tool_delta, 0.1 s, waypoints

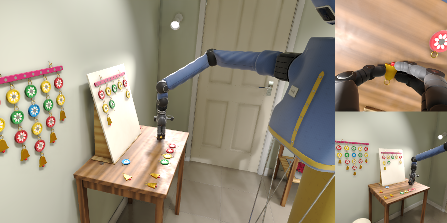R -11 709 1381, 0 100 -1, 7 -1 -100, 20, tips 0 -24 158, 15 16 159, -15 21 161. Base. Camera 720, 2 35 94, 100 -6 0

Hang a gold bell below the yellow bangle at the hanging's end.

R496500465500500500486t500508496i500495498m500489495 B500501500
